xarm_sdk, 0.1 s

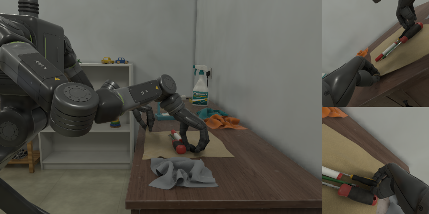R 573 -154 822, 0 0 -100, 100 -4 0, 16, tips 15 32 124, 21 64 126, 3 63 125, -12 57 121, -27 59 109. L 426 80 822, 31 0 -95, -95 1 -31, 0, tips 15 -42 125, 22 -55 127, 3 -48 126, -13 -47 122, -27 -49 110. Base. Camera 429 -964 1108, 5 98 -18, 100 -4 1
right.set_servo_cartesian([573.3, -153.8, 822.0, 180.0, 0.0, 87.6])
right.set_gripper_position(144)
right.move_thumb(14.6, 32.4, 124.3)
right.move_index(20.7, 64.1, 125.6)
right.move_middle(3.3, 63.2, 125.4)
right.move_ring(-12.4, 57.3, 121.2)
right.move_little(-27.2, 59.1, 109.0)
left.set_servo_cartesian([426.0, 80.4, 822.3, -161.9, 0.2, -90.5])
left.set_gripper_position(0)
left.move_thumb(15.5, -41.7, 125.2)
left.move_index(21.5, -54.6, 126.6)
left.move_middle(3.0, -47.8, 125.6)
left.move_ring(-12.8, -47.1, 122.1)
left.move_little(-27.2, -49.0, 109.6)
base.move(0.0, 0.0, 0.0)

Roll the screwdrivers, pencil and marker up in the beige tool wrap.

right.set_servo_cartesian([571.9, -154.4, 820.4, 180.1, 0.1, 86.4])
right.set_gripper_position(13)
right.move_thumb(15.0, 50.5, 118.3)
right.move_index(20.0, 51.8, 121.5)
right.move_middle(4.5, 57.3, 123.4)
right.move_ring(-12.4, 57.2, 121.3)
right.move_little(-27.1, 59.0, 109.0)
left.set_servo_cartesian([425.9, 80.6, 822.2, -161.9, 0.2, -90.5])
left.move_thumb(16.8, -64.3, 115.9)
left.move_index(19.7, -39.7, 120.3)
left.move_middle(4.4, -41.0, 121.9)
left.move_ring(-12.8, -47.9, 122.1)
left.move_little(-27.5, -49.4, 109.6)
